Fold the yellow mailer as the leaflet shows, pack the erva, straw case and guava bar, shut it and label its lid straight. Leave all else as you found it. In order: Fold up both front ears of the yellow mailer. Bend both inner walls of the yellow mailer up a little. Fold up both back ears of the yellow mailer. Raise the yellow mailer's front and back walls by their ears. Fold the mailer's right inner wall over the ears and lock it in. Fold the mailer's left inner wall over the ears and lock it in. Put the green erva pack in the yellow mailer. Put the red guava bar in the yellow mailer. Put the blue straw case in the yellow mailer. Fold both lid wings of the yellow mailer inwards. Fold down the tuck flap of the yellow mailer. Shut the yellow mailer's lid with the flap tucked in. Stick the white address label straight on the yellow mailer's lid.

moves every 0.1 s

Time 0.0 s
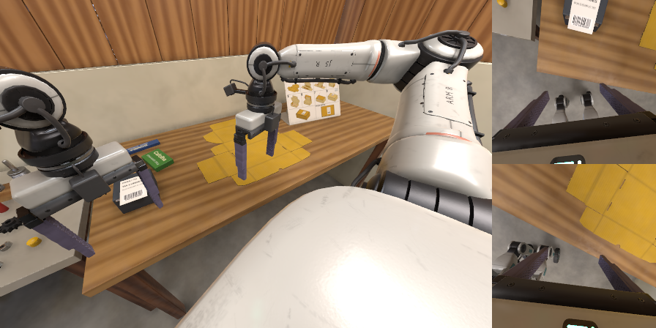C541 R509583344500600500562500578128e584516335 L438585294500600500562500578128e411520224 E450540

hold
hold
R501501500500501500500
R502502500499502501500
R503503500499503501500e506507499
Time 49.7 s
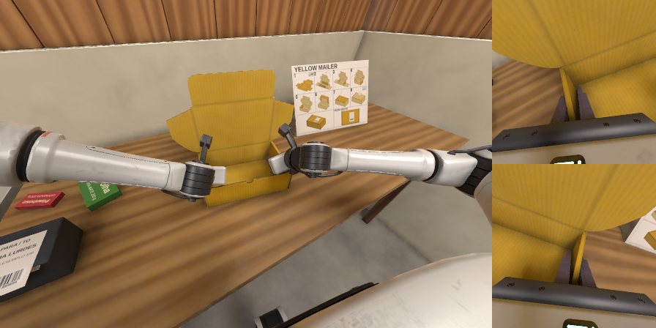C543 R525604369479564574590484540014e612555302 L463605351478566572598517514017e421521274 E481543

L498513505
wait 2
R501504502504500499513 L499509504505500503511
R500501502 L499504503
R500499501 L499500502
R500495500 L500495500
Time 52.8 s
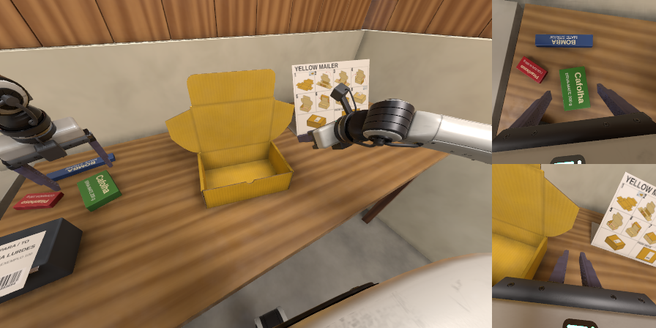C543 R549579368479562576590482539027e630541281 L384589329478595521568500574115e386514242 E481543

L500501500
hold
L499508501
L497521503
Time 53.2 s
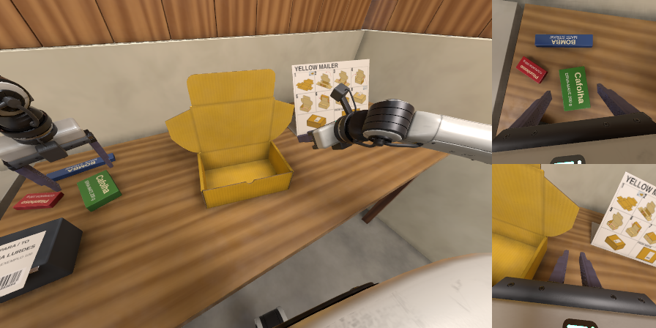C543 R549579368479562576590482539027e630541281 L383591329477595521568500574115e386514242 E481543

L496530504500500500497
L497531504
L498527503
L499524501
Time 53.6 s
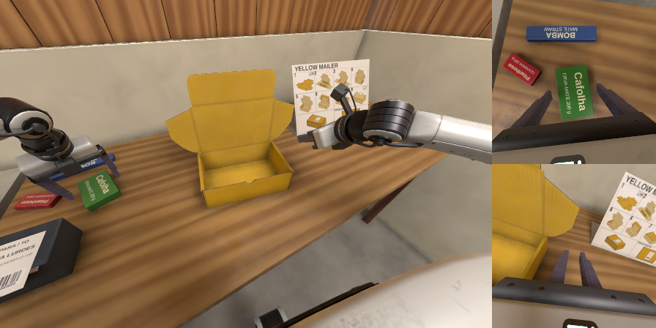C543 R549579368479562576590482539027e630541281 L382603331478595521568500574112e386520245 E481543

L499517500500500500497
hold
L500501500500500500497
hold
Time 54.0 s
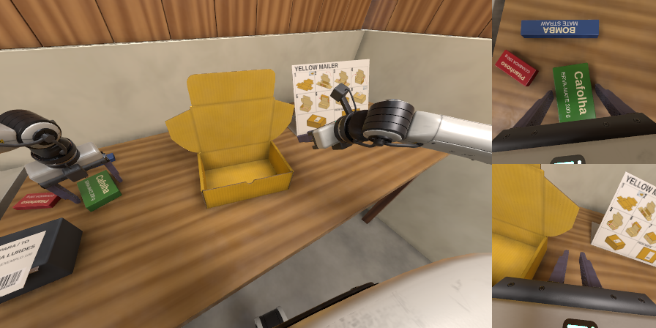C543 R549579368479562576590482539027e630541281 L382608331477595521568500574106e385522245 E481543

L500500500500500500497
hold
L500500500500500500497
hold
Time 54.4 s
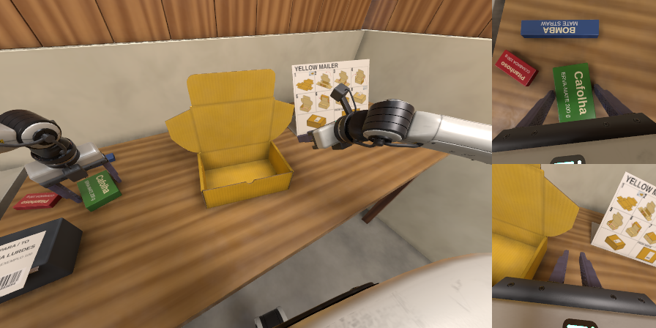C543 R549579368479562576590482539027e630541281 L382608331477595521568500574100e385522245 E481543

L500500500500500500497
hold
L500500500500500500497
hold
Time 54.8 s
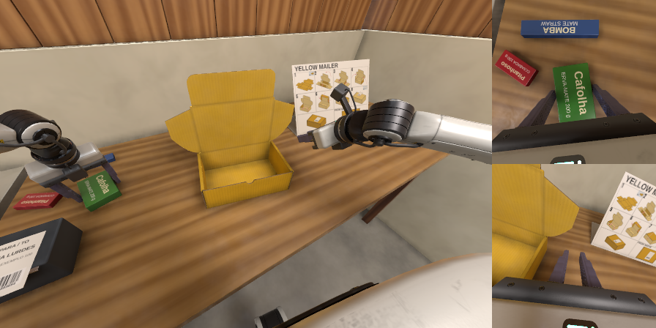C543 R549579368479562576590482539027e630541281 L382608331477595521568500574094e385522245 E481543

L500500500500500500497
hold
L500500500500500500497
hold
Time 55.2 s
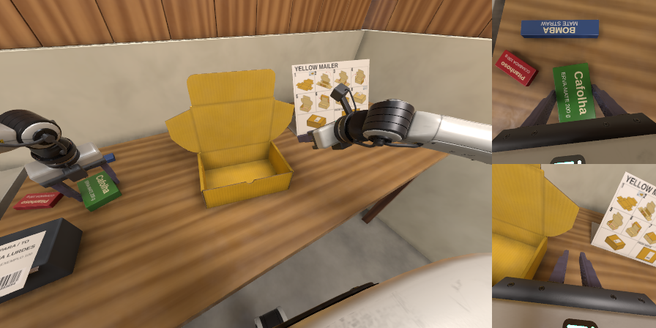C543 R549579368479562576590482539027e630541281 L382608331477595521568500574088e385522245 E481543

L500500500500500500497
hold
L500500500500500500497
hold
L500500500500500500497
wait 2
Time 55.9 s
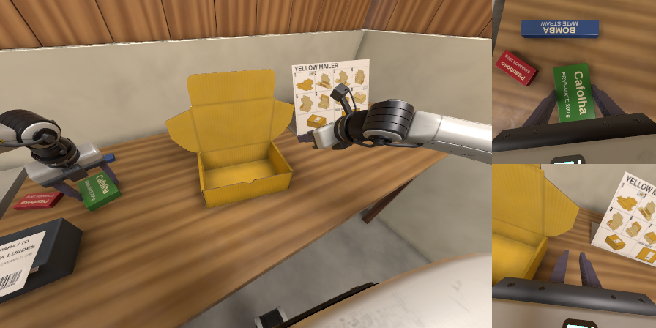C543 R549579368479562576590482539027e630541281 L382608331477595521568500574084e385522245 E481543

L502488501
L507476501
L524469502
L542469501500501500500e513479507
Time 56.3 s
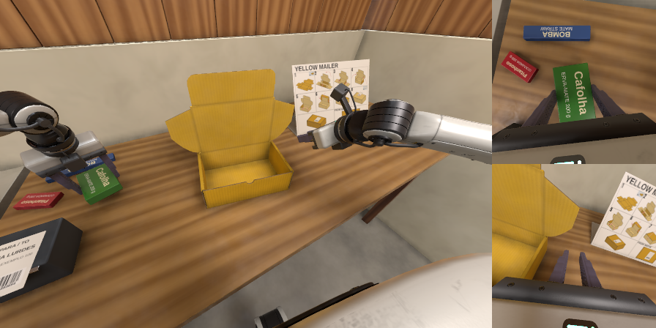C543 R549579368479562576590482539027e630541281 L389598331478595521568500573084e387518245 E481543

L554471498500505500500e514477506
L557473494499510500500
L558476490499516500500
L559479488500519499500
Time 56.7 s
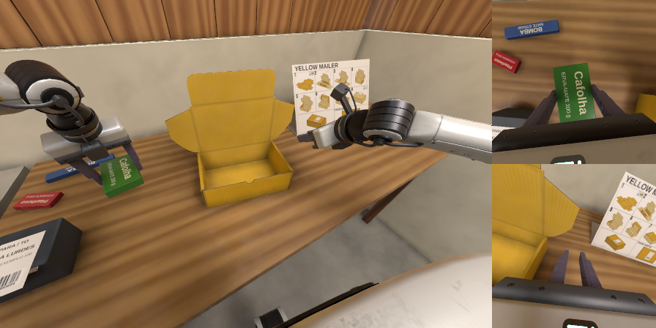C543 R549579368479562576590482539027e630541281 L415587329482595524580500560084e392509247 E481543

L560482488500520499500
L561483488500520500500e514486506
L562486490500519500500e518486510
L562487493500517500500e522489514
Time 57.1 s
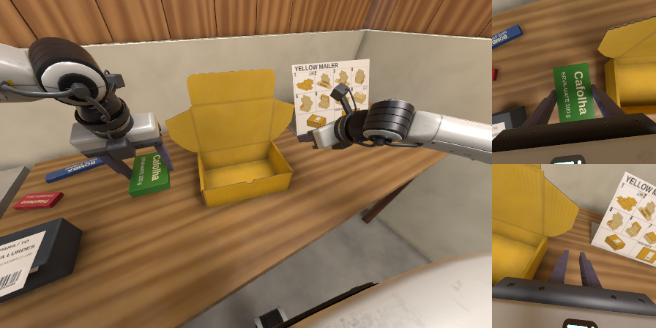C543 R549579368479562576590482539027e630541281 L438580325488595529593500537084e397504250 E481543

L562490497500510500500e530490520
L562492503e539491524
L561495512e545495527
L558498520e549501528
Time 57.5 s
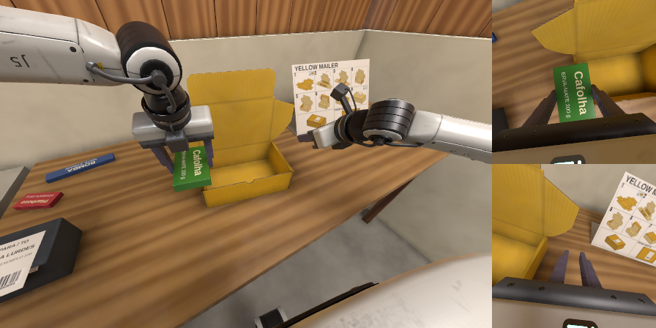C543 R549579368479562576590482539027e630541281 L469577328490595529596501529084e414500261 E481543

L552502529e551509527
L545506536e550516525
L532510533e539518519
L519512524e525516512
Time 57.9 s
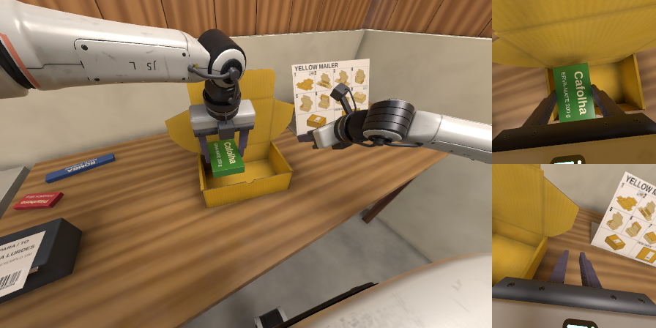C543 R549579368479562576590482539027e630541281 L486580342491595528596501529084e435506272 E481543

L507508514e511509505
hold
hold
hold
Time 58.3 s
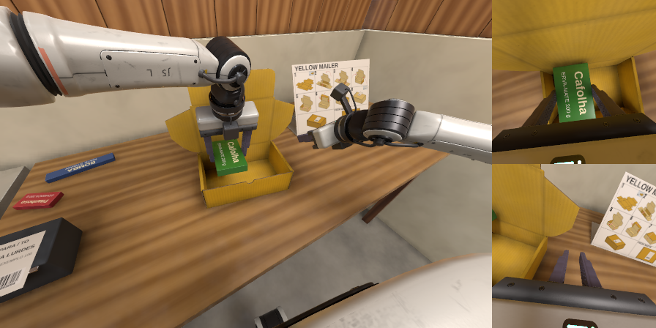C543 R549579368479562576590482539027e630541281 L487582344491595529596500529084e439508273 E481543

hold
hold
L500512500
L500526499
L500536499
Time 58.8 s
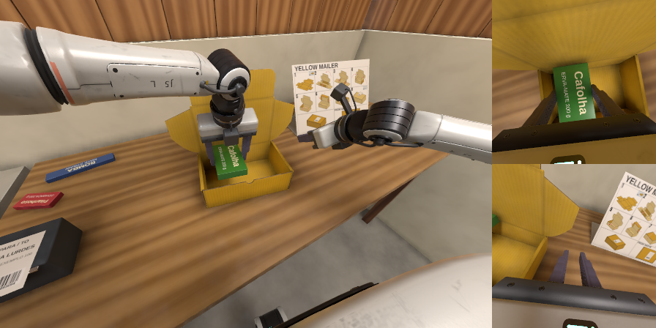C543 R549579368479562576590482539027e630541281 L487587344491595529596500529084e438511274 E481543

L500538499
L500535499
L500528499
L500521499
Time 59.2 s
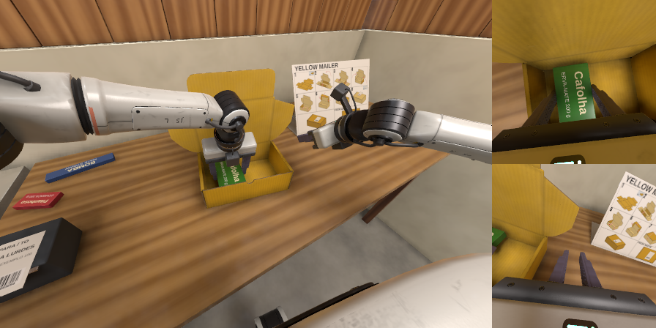C543 R549579368479562576590482539027e630541281 L487603344491595529596500529084e438518277 E481543

L501515499500500500510
L500508500
hold
hold
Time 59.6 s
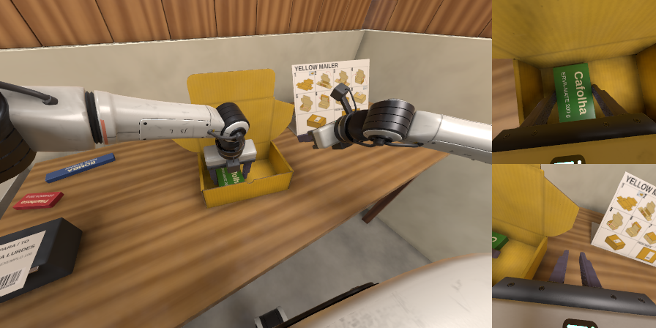C543 R549579368479562576590482539027e630541281 L487607344491595529596500529094e439520277 E481543

hold
hold
L500486500
L500470500
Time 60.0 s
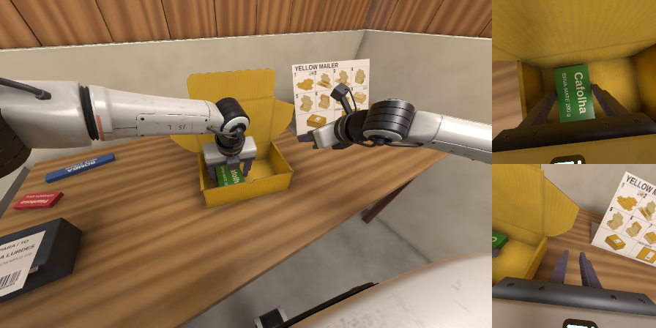C543 R549579368479562576590482539027e630541281 L487603344491595530596500529094e438519277 E481543

L500457499
L500451499500499499500
L498452499501494498500e498475490
L493458497502488496500e496476489
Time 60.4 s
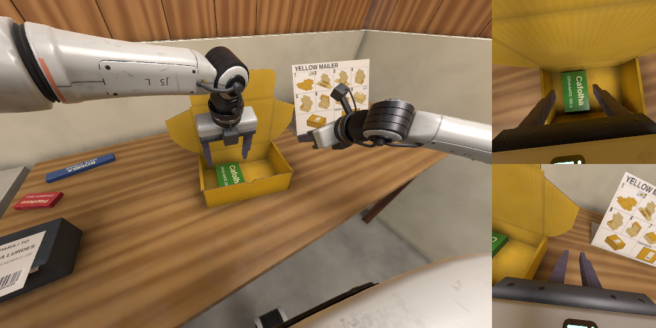C543 R549579368479562576590482539027e630541281 L486582343491595530594498535094e437509273 E481543

L482470491503480493500
L468481485504473491500
L456489480505470489500
L448494478505469489500
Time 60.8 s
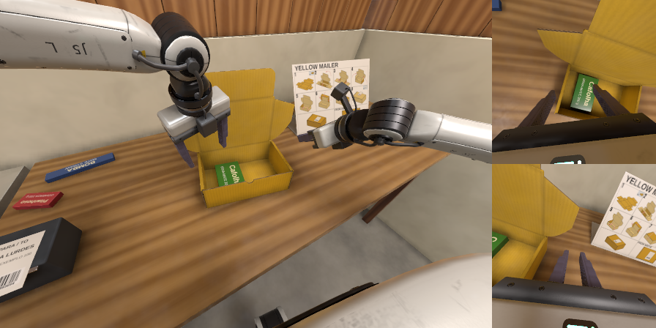C543 R549579368479562576590482539027e630541281 L474574337492594533575484564094e424500265 E481543

L443498479504469488500
L442501481504470488497e453494467
L441504484504470488500e457498466
L441506488504470488500e460505467
